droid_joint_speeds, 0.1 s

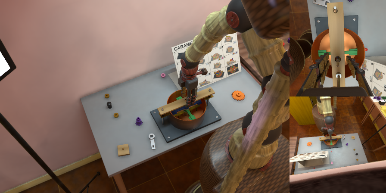R joints 4 0 44 111 0 26 -82, 432 -30 969, 0 0 -100, 98 -22 0, 55. Torso joints 313. Camera -149 565 2067, 52 -31 -79, -59 -81 -7

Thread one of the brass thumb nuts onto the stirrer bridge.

[0.00, -0.12, -0.08, 0.06, 0.00, 0.14, 0.00, 0.58, 0.000]
